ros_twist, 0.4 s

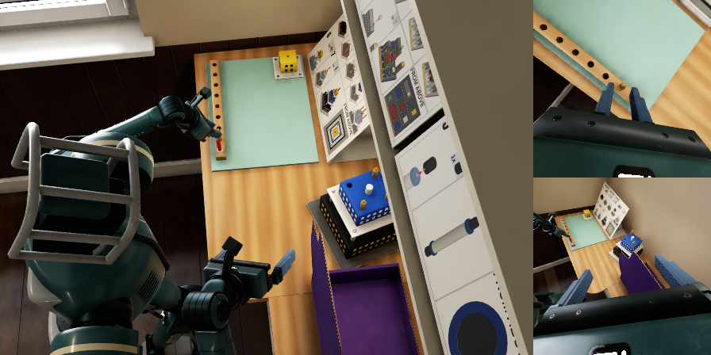R 364 -61 516, 46 69 -56, 89 -32 33, 110. L 255 528 89, 46 25 -85, 47 -88 0, 28. Base. Camera 357 -547 1623, 2 51 -86, 100 -7 -1

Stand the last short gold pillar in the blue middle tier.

right_twist: {linear: {x: 0.000, y: 0.000, z: 0.000}, angular: {x: 0.00, y: 0.00, z: 0.00}}
right_gripper: {position: 0.110}
left_twist: {linear: {x: 0.029, y: 0.015, z: -0.053}, angular: {x: 0.00, y: 0.00, z: 0.00}}
left_gripper: {position: 0.008}
cmd_vel: {linear: {x: 0.000, y: 0.000}, angular: {z: 0.000}}
